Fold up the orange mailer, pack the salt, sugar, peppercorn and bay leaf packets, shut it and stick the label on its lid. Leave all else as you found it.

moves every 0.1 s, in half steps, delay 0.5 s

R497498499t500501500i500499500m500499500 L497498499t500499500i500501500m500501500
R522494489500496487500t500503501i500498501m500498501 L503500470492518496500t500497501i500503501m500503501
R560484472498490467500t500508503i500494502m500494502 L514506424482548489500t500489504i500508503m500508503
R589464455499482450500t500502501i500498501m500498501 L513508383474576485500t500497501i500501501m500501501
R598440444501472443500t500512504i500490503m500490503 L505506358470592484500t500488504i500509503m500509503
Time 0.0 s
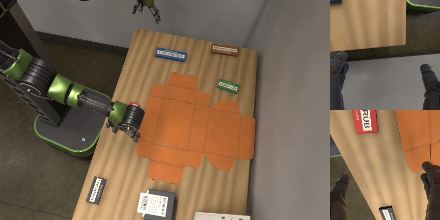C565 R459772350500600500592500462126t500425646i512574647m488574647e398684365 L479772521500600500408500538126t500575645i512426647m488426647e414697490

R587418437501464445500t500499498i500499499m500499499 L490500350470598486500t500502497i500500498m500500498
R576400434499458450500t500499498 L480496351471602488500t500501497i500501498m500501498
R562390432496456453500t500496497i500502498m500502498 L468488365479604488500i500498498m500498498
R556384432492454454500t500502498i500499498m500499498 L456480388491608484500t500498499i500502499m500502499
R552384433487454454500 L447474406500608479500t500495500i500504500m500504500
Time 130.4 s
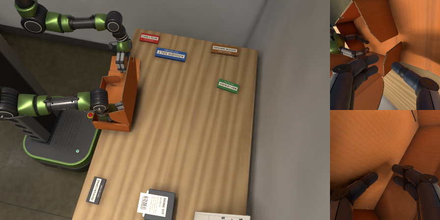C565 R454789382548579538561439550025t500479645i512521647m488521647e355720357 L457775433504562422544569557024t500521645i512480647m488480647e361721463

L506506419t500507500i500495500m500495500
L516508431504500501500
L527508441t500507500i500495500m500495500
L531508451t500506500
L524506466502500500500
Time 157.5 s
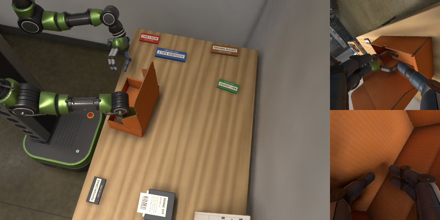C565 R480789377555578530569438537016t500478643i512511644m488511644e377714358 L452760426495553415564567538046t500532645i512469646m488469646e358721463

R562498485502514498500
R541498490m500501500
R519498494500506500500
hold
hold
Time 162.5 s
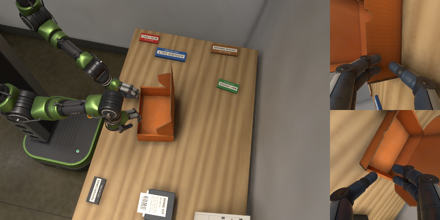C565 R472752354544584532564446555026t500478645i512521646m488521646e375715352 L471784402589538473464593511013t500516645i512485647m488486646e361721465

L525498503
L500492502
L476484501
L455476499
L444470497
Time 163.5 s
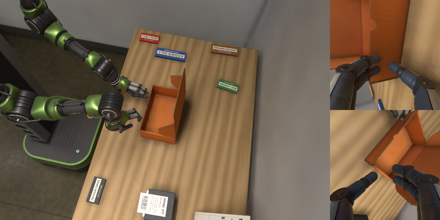C565 R472752354544584532564446555026t500478645i512521646m488521646e375715352 L479781402589538473464593511013t500516645i512485647m488485646e367721461

hold
R491504449495506495500t500498500i500502500m500502500 L465494536528516508500t500505500i500496500m500496500
R485510397490512490500t500497500i500503500m500503500 L431488571559532516500m500495500
R470516357487518488500i500503500 L404482600581546524500t500508500i500492500m500492500
R456518346486518493500t500497500i500504500m500503500 L396480609588552529500t500504500i500496500m500496500
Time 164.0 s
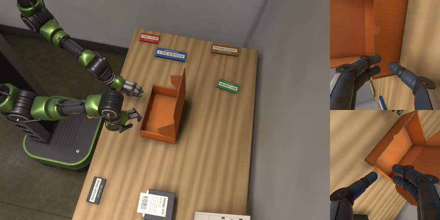C565 R472752354544584532564446555026t500478645i512521646m488521646e375715352 L474779402589538473464593511013t500516645i512485647m488485646e363721464

R440520349485520499500 L395480612587556533500t500508500i500491500m500491500
R425522354486520503500t500496500i500504500m500503500 L395480612581560536500t500504500i500496500m500496500
R411522365487522507500t500497500m500503500 L397480613574562540500t500510500i500490500m500490500
R395522379489522508500t500496500i500503500m500504500 L397482613569564545500t500504500i500496500m500496500
R375520408491522508500 L395482614561562547500t500510500i500490500m500490500
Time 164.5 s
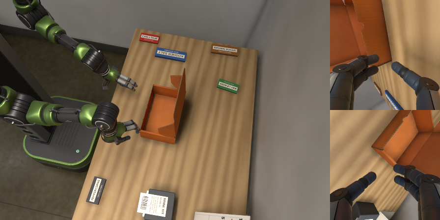C565 R470754339549583525565446553031t500475645i512524646m488524646e372716350 L464777413580553472461581544025t500522645i512480647m488480646e357720468

R356518436493522508500t500496500i500504500m500504500 L395482612553560548500t500503500i500496500m500496500
R342516457496522509500i500503500 L394482612545558550500t500510500i500489500m500489500
R336514467496524509500t500496500i500504500m500504500 L395484614537554552500t500503500i500496500m500496500
R335514471496524511500i500503500 L395484614533552552500t500511500i500489500m500489500
R337514471497526513500t500496500i500504500m500504500 L402486606529546549500
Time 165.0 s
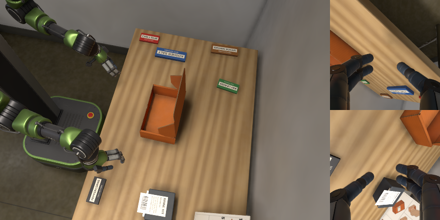C565 R454758310549586511574452547040t500471645i512528647m488528646e363718346 L442774435550584480477535591043t500531645i512471647m488471647e345718475

R337516471497526515500 L428490576519534535500
R337516471497528517500t500496500i500504500m500504500 L460494543
R337516471498530519500
R339514470496530521500t500496500i500504500m500504500
R338514468497532523500
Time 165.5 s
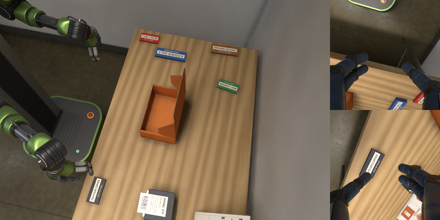C565 R422762300545589501583457536049t500466645i512532647m488533646e344721354 L420771458512599494509505599064t500541645i512460647m488460647e333714476

R338514468499532525500t500496500i500504500m500504500
R336516469503532526500
R338516468506532527500t500497500i500504500m500504500
R338516466512532528500t500497500i500504500m500504500
R338516466516532529500t500496500i500504500m500504500
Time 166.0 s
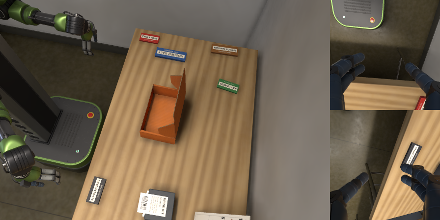C565 R389765294534594491593468519059t500461645i512537647m488537646e332720366 L413770466500600500520500598073t500546645i512455647m488455647e327712475

R337516464520532528500i500504500m500503500
R346514467522532526500
R386510475516524519500
Rm500501500
hold
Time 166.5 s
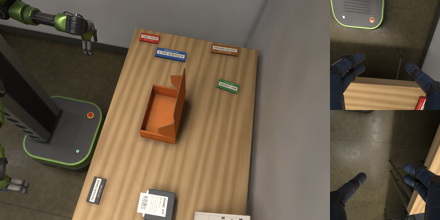C565 R355768287515598490599484497068t500457645i512542647m488542646e335719373 L413770466500600500520500598073t500546645i512455647m488455647e327712475

R494500499501500504500
hold
R500500500
hold
hold
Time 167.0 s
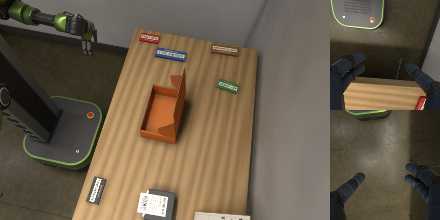C565 R331771282501600500598499479073t500454645i512545647m488544646e341720364 L413770465500600500520500598073t500546645i512455647m488455647e327712475

R502500498
hold
hold
hold
hold
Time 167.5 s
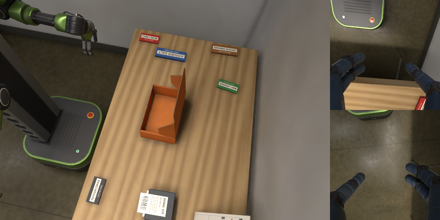C565 R331771282500600500598500479073t500454645i512545647m488544646e341720364 L413770466500600500520500598073t500546645i512455647m488455647e327712475

B502501500
B508502500
B517504500
L504502501500500502500 B527507500
B535510500
B543512500
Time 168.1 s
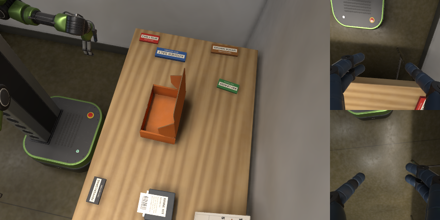C565 R331771281500600500598500479073t500454645i512545647m488544646e341720363 L413770466500600500520500598073t500546645i512455647m488455647e327712475

B550514500
B556515500
B560516500
B564517500
B566518500
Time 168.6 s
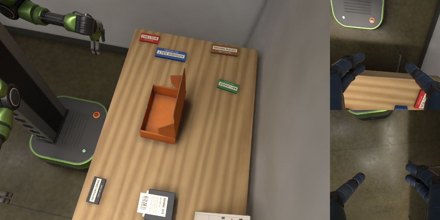C565 R344771282500600500598500479073t500454645i512545647m488544646e352720364 L425770466500600500520500598073t500546645i512455647m488455647e338712475

B567518500
B566518500
B564517500
B561516500
B556515500
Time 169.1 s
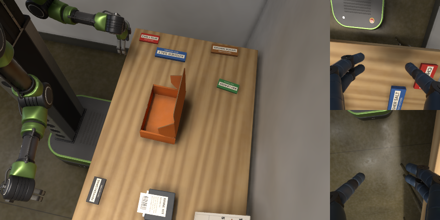C565 R376771284500600500598500479073t500454645i512545647m488544646e383720366 L458770468500600500520500598073t500546645i512455647m488455647e369712477

B551514500
B544512500
B536510500
B528508500
B519505500
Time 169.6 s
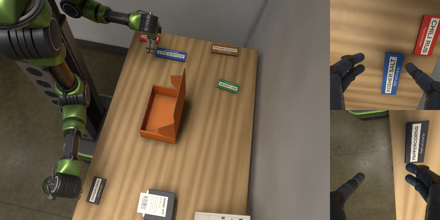C565 R412771286500600500598500479073t500454645i512545647m488544646e418720368 L493771471500600500520500598073t500546645i512455647m488455647e404712479

B510502500
hold
hold
hold
hold
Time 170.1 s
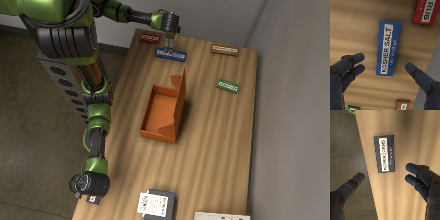C565 R432771288500600500598500479073t500454645i512545647m488545646e441720370 L514771472500600500520500598073t500546645i512455647m488455647e427712481

hold
L503524504t500501500i500499500m500499500
L502548508
L500568510
L500574510
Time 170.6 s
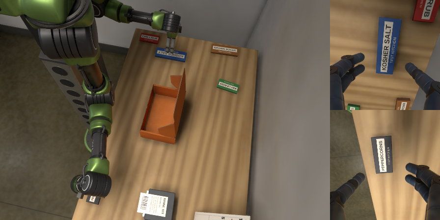C565 R433771288500600500598500479073t500454645i512545647m488545646e443720370 L514770472500600500520500598073t500546645i512455647m488455647e429712481

L499574506
L501572504t500499500i500501500m500501500
L501564504t500495500i500504500m500504500
L500554502t500499500i500501500m500501500
L498534502t500494500i500505500m500505500
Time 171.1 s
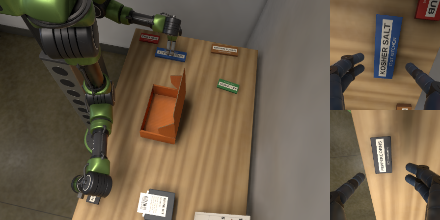C565 R433771288500600500598500479073t500454645i512545647m488545646e443720370 L515778473500600500520500598075t500547645i512455647m488455647e430713480

L498518500t500501500i500499500m500499500
Li500499500m500499500
Lt500499500i500501500m500501500
Lt500499500
Lt500496500i500504500m500504500
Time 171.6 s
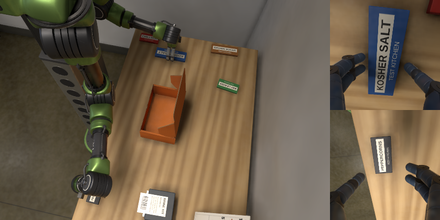C565 R433771288500600500598500479073t500454645i512545647m488545646e443720370 L515791474500600500520500598070t500544645i512457647m488457647e432714479

Lt500493500i500506500m500506500
Lt500482497i500514498m500513498
Lt500475494i500520497m500519497
Lt500500501i500501500m500501500
Lt500504501
Lt500502501i500502500m500502500
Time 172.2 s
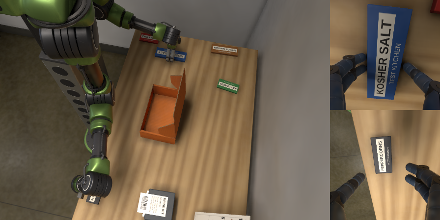C565 R433771288500600500598500479073t500454645i512545647m488545646e443720370 L515793474500600500520500598065t500542645i512459647m488459647e432714479

Lt500496500
Lt500489498i500508499m500508499
Lt500482496i500513498m500513498
Lt500477494i500518497m500517497
Lt500472491i500523495m500523495
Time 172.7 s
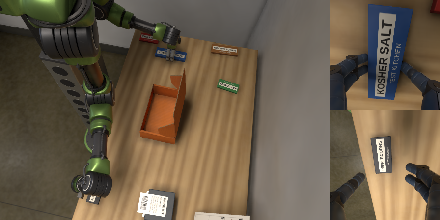C565 R433771288500600500598500479073t500454645i512545647m488545646e443720370 L515793474500600500520500598057t500537646i512463646m488463646e432714479

Lt500470490i500525494m500525494
Lt500469489i500526494m500526494
Li500526493
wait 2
L500474500
L497446495500504500500
L485424466500526500500
L469418431500554500500
L457420399500578500500
L449424380500594500500
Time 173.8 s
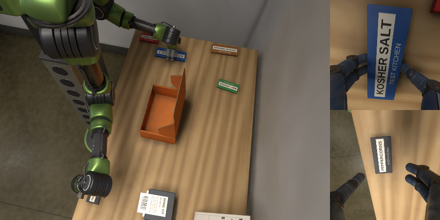C565 R433771288500600500598500479073t500454645i512545647m488545646e443720370 L515793474500600500520500598051t500533645i512464646m488464646e432714479

L445426371498600500500
L442430367498604502500
L434436367498606502500
L427444366498608502500
L421456363498604502500
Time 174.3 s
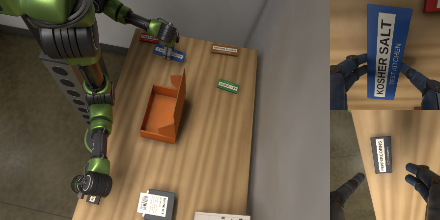C565 R433771288500600500598500479073t500454645i512545647m488545646e443720370 L512780465500600501542499591051t500533645i512464646m488464646e429711489

L422468361498596502500
L437482354498576502500
L458492347498558500500
L488498345498540500500
L514502350498528500500
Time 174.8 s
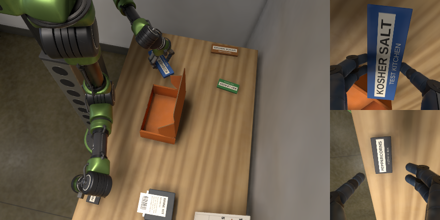C565 R433771288500600500598500479073t500454645i512545647m488545646e443720370 L500766438500600501591499541051t500533645i512464646m488464646e449710509

L538506357498520502500
L554512368498514502500
L563528389498510500500
L562550414498508500500
L552574446
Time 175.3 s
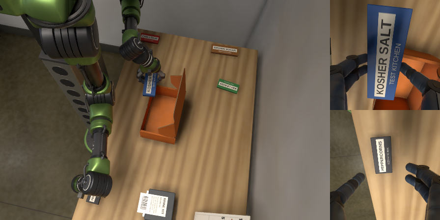C565 R433771288500600500598500479073t500454645i512545647m488545646e443720370 L489762409501600501599500490051t500533645i512464646m488464646e464717495

L539592473498502498500
L525604491
L514606499
L507590503
L503568504
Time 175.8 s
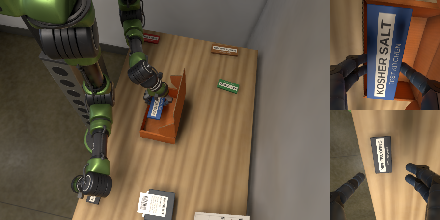C565 R433771287500600500598500479073t500454645i512545647m488545646e443720370 L499767383499600501598501479051t500533645i512464646m488464646e466721471

L501540504
hold
L498506502
hold
hold
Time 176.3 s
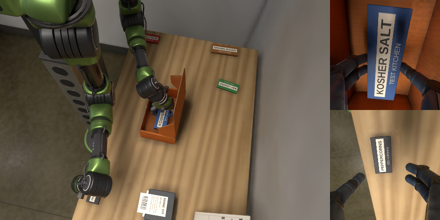C565 R433771288500600500598500479073t500454645i512545647m488545646e443720370 L505787379500600501598500478051t500533645i512464646m488464646e467721466

hold
hold
Lt500471490m500526493
Lt500473492i500525494m500524494
Lt500476493i500521495m500521495
Lt500482496i500516497m500516497
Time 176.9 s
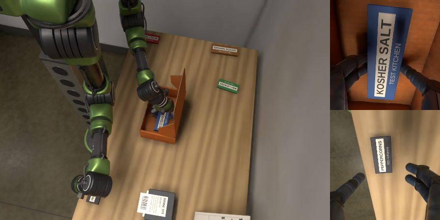C565 R433771287500600500598500479073t500454645i512545647m488545646e443720370 L505792379500600500598500478051t500533645i512464646m488464646e467721465

Lt500488498i500511498m500511498
Lt500496500i500504500m500504500
Lt500501500i500499500m500499500
Lt500501499i500498500m500498500
Lt500502499i500497500m500497500
hold
Lt500503500i500496500m500496500
Lm500497500
hold
Li500499500
L498494502
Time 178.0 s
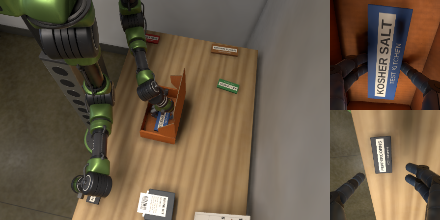C565 R433771288500600500598500479073t500454645i512545647m488545646e443720370 L505792379500600500598500478057t500536644i512462646m488462646e467721465

L498470502
L496440503t500502500i500501500m500501500
L494416501t500502501
L491404504t500502501
L475394507
L457388519t500501500i500499500m500499500
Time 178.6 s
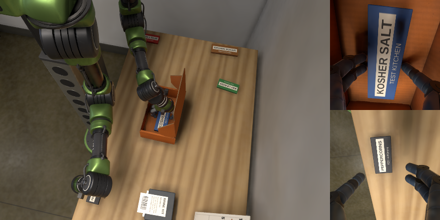C565 R433771287500600500598500479073t500454645i512545647m488545646e443720370 L505792379500600500598500478063t500539645i512459646m488459646e467721465

L441404551500496500500t500501500
L431430590502494502500t500502500
L431460622502488502500m500499500
L440478645500484502500t500502500i500498500m500498500
L461490657500480500500
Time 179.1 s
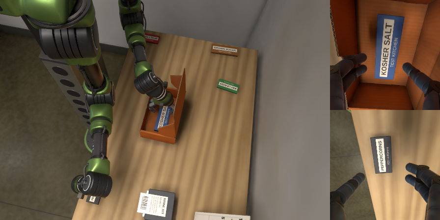C565 R433771288500600500598500479073t500454645i512545647m488545646e443720370 L504776379500600500598500478064t500541645i512459646m488460646e467721468

L487496662500474500500t500502500i500498500m500498500
L522502657502464500500
L555506646502452502500t500502500i500498500m500498500
L586510627502442502500
L607512611502436500500
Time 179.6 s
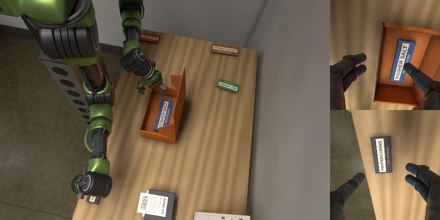C565 R433771288500600500598500479073t500454645i512545647m488545646e443720370 L490762399500600500599500485068t500543645i512458646m488458646e465720484

L622514597502436500500
L629516588502438498500t500501500i500499500m500499500
L631516581502444498500
L630518577502448498500
L632518575502452498500
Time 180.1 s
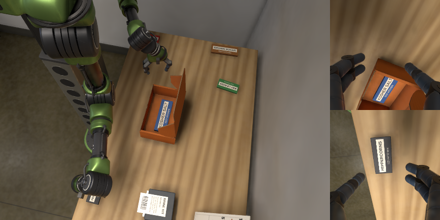C565 R433771288500600500598500479073t500454645i512545647m488545646e443720370 L498763429499600500599501514072t500545645i512456646m488456646e455712508

L632518573502452498500
L632516573502452498500
L632516573504452497500t500501500i500499500m500499500
L632516573504454497500
L631516571502454500500
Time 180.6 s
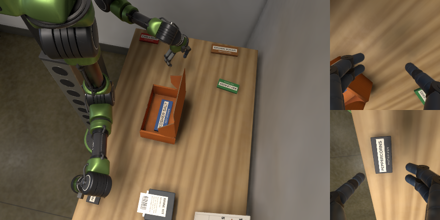C565 R433771288500600500598500479073t500454645i512545647m488545646e443720370 L523766446499600499585502553073t500546645i512455646m488455646e440714491

L631516571502454500500
L631516571502452500500
L632516573502452498500
L630514573502452498500i500499500m500499500
L629514571502454498500
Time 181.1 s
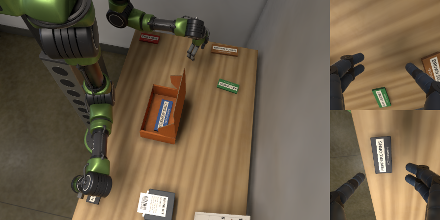C565 R433771288500600500598500479073t500454645i512545647m488545646e443720370 L549770461499600499563501578075t500547645i512455646m488455646e454720473

L620512567502456500500
L586508550502468500500
L547502529
hold
hold
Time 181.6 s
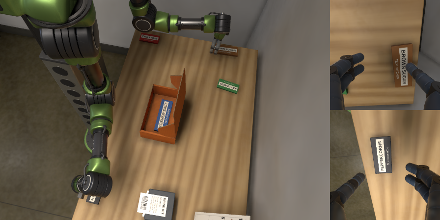C565 R433771288500600500598500479073t500454645i512545647m488545646e443720370 L576774475499600499534501594075t500547645i512454646m488454646e481720467

hold
hold
R498522509500502500500t500499500m500501500 L504526501500498500500
R497544515 L507552503i500501500m500501500
R496564519 L507572503500496500500
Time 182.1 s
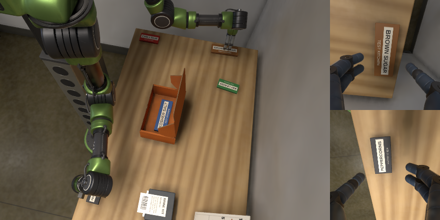C565 R434771288500600500598500479073t500454645i512545647m488545646e443720370 L590775483499600500517500599075t500547645i512454646m488454646e501714468

R495570517500502500500t500501500i500499500m500499500 L503576504
R497574513t500505500i500497500m500496500 L500570502t500495500i500504500m500504500
R497572507t500503500m500497500 L500558502t500497500
R498564502t500507500i500494500m500494500 L498538500t500493500i500506500m500506500
R498552500t500500501i500499500m500499500 Lt500482498i500514499m500514499
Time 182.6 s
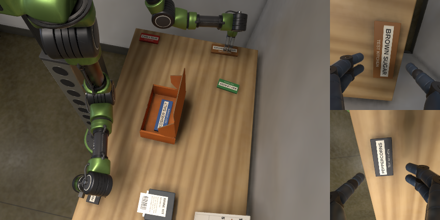C565 R433775289500600500598500478074t500454645i512545647m488545646e443720371 L591780483499600500516500599075t500547645i512454646m488454646e502714468

R498534500t500499500 Lt500494500i500504500m500504500
Rm500502500 Lt500504500i500498500m500498500
Lt500509501i500494501
Rt500501500i500499500m500499500 Lt500505501i500497501m500497501
Rt500506500i500496500m500495500 Lt500502500
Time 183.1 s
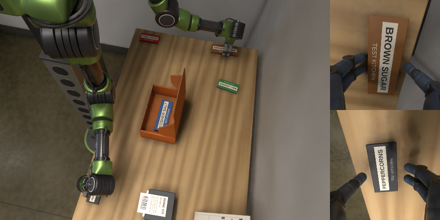C565 R433789291500600500597500478065t500459645i512541647m488541646e443720372 L591793483499600500515500599065t500542645i512459646m488459646e506712468

Rt500502500i500498500m500498500 Li500501500m500501500
Rt500507500i500494500m500494500 Lt500493499i500505500m500506500
Rt500499500i500501500m500501500 Lt500487498i500510499m500510499
Ri500501500 Lt500484498i500512499m500512499
Ri500502500 Lt500503500i500498500m500498500
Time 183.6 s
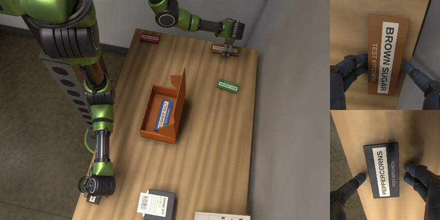C565 R433793291500600500597500478067t500457645i512542647m488542646e443720371 L591793483499600500515500599065t500542646i512460647m488459647e506712468

Lt500506501i500496500
Lt500507501m500496500
Li500496500
Lt500501500i500499500m500499500
Rt500506500i500496500m500496500 Lt500492499i500506500m500506500
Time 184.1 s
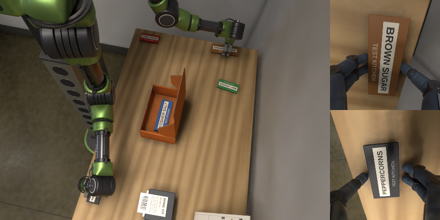C565 R433793291500600500597500478062t500460645i512539647m488539646e443720371 L591793483499600500515500599054t500535645i512464646m488464646e506712468

Rt500502500i500498500m500498500 Lt500483497i500513499m500513499
Rt500508499i500494500m500494500 Lt500475494i500520497m500519497
Rt500513498i500489499m500489499 Lt500482495i500516497m500516497
Rt500518496i500486498m500486498 Lt500485497i500514498m500515498
Rt500517496i500485497m500486497 Lt500484496i500516497m500517497
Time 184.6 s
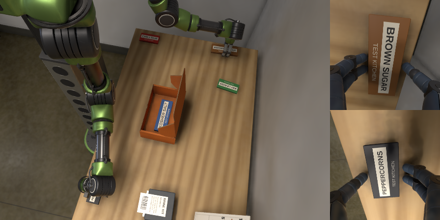C565 R433792291500600500597500478063t500459645i512539647m488540646e443720371 L591793483500600500515500599062t500540646i512461646m488461646e506712468

Rt500514497i500487498m500487498 Lt500475493i500524495m500524495
Rt500515496i500486497m500486497 Lt500472491i500526494m500526494
Rt500522493i500481495m500481495 Lt500470490i500527493m500528493
Rt500526491i500478494m500478494 Li500527493
Rt500528491i500476494m500476494 L498500502
